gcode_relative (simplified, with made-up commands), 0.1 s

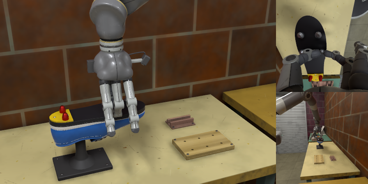R 602 243 176, 0 0 -100, -90 43 0, 9, tips 0 -17 159, 30 107 170, 0 15 161, -30 106 172. Base. Camera -113 767 626, 70 -59 -41, -65 -76 -1

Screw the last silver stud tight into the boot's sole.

G91 G1 X0.0 Y0.0 Z0.0 A0.0 B0.0 C-4.1 S0.0
M100 (index) 0.0 -3.9 1.6
